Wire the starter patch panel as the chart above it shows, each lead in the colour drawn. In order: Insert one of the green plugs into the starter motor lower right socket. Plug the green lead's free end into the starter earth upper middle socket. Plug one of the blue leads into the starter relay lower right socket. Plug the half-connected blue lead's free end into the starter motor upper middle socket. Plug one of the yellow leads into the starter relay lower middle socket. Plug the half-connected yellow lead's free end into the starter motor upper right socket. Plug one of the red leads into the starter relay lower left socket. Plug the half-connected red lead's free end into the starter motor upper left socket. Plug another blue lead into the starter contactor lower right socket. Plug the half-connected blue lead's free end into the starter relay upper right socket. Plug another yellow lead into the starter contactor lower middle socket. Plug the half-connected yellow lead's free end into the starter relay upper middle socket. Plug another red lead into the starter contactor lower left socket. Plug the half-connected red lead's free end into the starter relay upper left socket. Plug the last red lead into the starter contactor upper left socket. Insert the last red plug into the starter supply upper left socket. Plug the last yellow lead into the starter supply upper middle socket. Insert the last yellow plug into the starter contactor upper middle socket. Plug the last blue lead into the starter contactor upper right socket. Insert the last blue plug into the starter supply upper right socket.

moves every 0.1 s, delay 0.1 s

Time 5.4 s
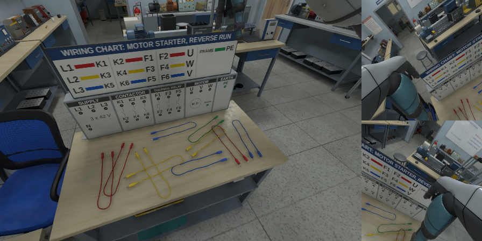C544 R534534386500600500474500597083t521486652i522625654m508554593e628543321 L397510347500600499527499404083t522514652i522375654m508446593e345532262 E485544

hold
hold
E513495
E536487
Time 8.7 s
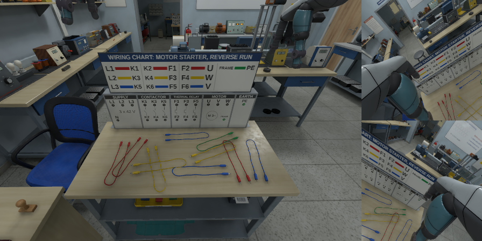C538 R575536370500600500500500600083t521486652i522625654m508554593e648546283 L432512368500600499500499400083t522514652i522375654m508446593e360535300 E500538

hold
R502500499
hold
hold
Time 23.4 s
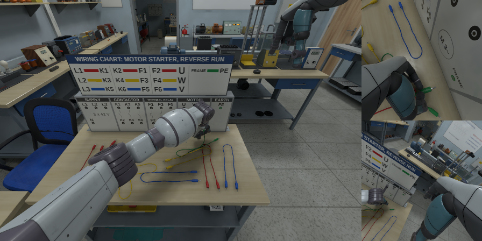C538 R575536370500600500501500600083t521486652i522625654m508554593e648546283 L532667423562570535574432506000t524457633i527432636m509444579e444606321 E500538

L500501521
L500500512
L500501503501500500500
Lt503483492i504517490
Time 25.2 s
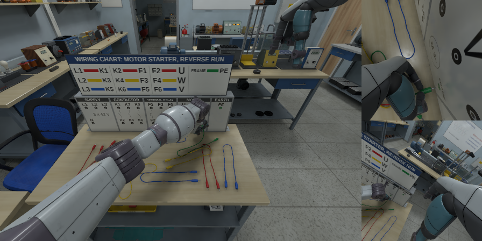C538 R575536370500600500501500600083t521486652i522625654m508554593e648546283 L531668432563567538570429509000t523457633i527432636m509444579e450603322 E500538

L501500505
L501499505
L500500505
L500500505
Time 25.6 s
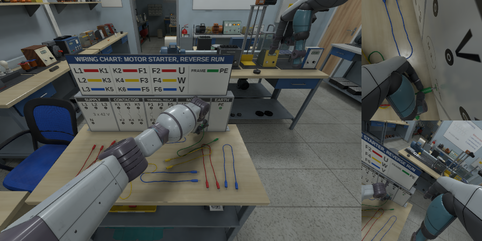C538 R575536370500600500501500600083t521486652i522625654m508554593e648546283 L532668434563567538570429509000t524457633i527432636m509444579e453601323 E500538

L500500504
L500499503t503487494i503512493
Lt503485493i503513492
Lt503484492i503515491
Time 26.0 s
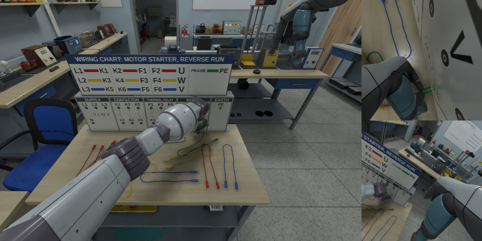C538 R575536370500600500501500600083t521486652i522625654m508554593e648546283 L532668435563567539570429510000t523457633i529432636m509444579e453601323 E500538

L500500501t503482491i500517489
Lt504482490i500518488
hold
Lt505481490
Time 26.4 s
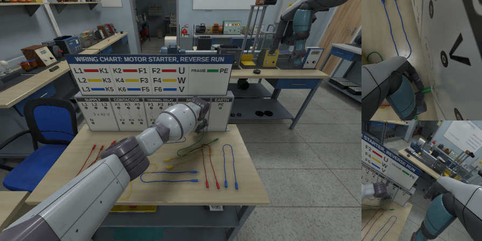C538 R575536370500600500501500600083t521486652i522625654m508554593e648546283 L532668435563567539570429509000t522456633i528432636m509444579e453601323 E500538

hold
hold
Lt506479488i504521486
L498499500t506478487
L497498501i504521485
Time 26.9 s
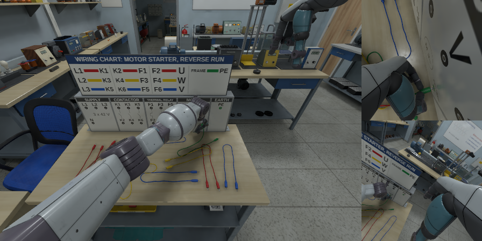C538 R575536370500600500501500600083t521486652i522625654m508554593e648546283 L532668435563567539570429509000t522456633i528432636m509444579e453601323 E500538

L496498502
L496497502500499500500
L496497504501498500500
L497498506502498500500
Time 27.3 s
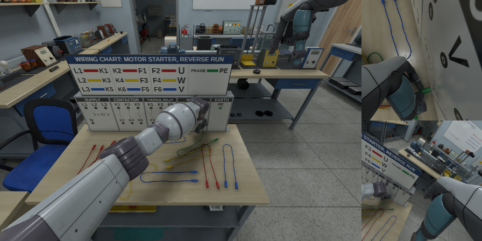C538 R575536370500600500501500600083t521486652i522625654m508554593e648546283 L531667435563567539570429509000t522456633i528432636m509444579e452601323 E500538

L497499507502498500500
L498500506502498500500
L497500506502497500500
L497500507
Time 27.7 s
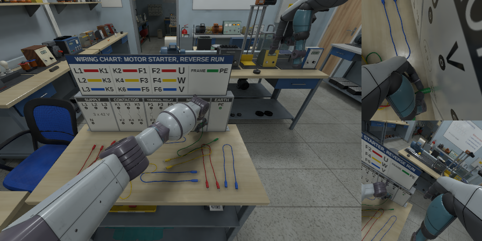C538 R575536370500600500501500600083t521486652i522625654m508554593e648546283 L531667437562566542570429509000t522456633i528432636m509444579e453601323 E500538

L497500509501498500500
L498500509502498500500
L498500508
L497499510t506478488i505522485e505490504
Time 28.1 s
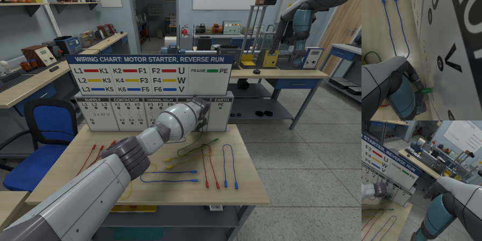C538 R575536370500600500501500600083t521486652i522625654m508554593e648546284 L531667438561566545570429509000t521456633i527432636m509444579e453601323 E500538

L497499512500499500500e506486506
L497500513e507486506
R500502503 L500502501500500500500e499502499
L499502501
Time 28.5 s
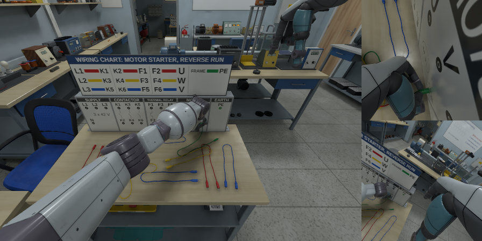C538 R575536370500600500501500600083t521486652i522625654m508554593e648546284 L530666440561566545570429509000t519456632i527431637m509444579e454598325 E500538

hold
hold
hold
hold
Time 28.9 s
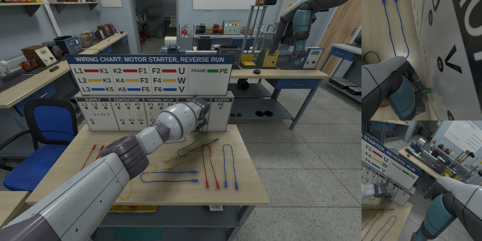C538 R575536370500600500501500600083t521486652i522625654m508554593e648546283 L531667439561565545570429509000t520456633i527431637m509444579e453600324 E500538

L498501501500499500500
L498501500
L498501499
hold
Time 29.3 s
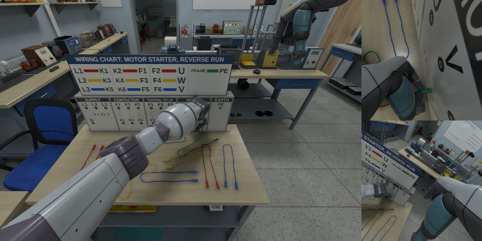C538 R575536370500600500501500600083t521486652i522625654m508554593e648546283 L530667438561565546570429509000t520456633i527431637m509444579e452600323 E500538

L498501499
hold
hold
hold
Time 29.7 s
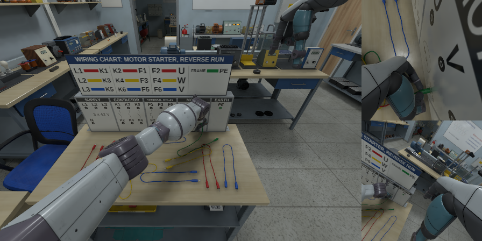C538 R575536370500600500501500600083t521486652i522625654m508554593e648546283 L530667438561565545570429509000t521456633i527432637m509444579e452600323 E500538

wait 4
L498500500t503487494i503513492
Lt500499499i500501499
Lt500501500i499500500
L497498498t500501500i499499500
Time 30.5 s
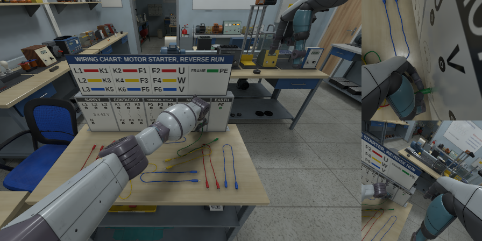C538 R575536370500600500501500600083t521486652i522625654m508554593e648546283 L530667438560565545570429509000t520457633i527431637m509444579e452600323 E500538

L494495489t501501500i500499500
L492490479t500501500i500498500
L491484465500503502500t501504500i499495499m500501502
L492479454499507504500t502507500i499491499m500501507e457509494
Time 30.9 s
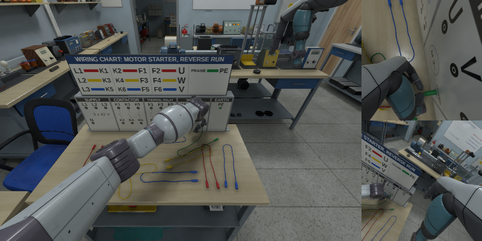C538 R575536370499600500501500600083t521486652i522625654m508554593e648546283 L527663429560566545571430508002t521459633i527429637m509444579e441605321 E500538

L495481451498515510500t503510501i499490498m500502509e464500498
L500483455499522515500t502506500m500501509e476491503
L506487460500526518500t501502500m500500507e487486506
L512490466501527519500t501498500m500499505
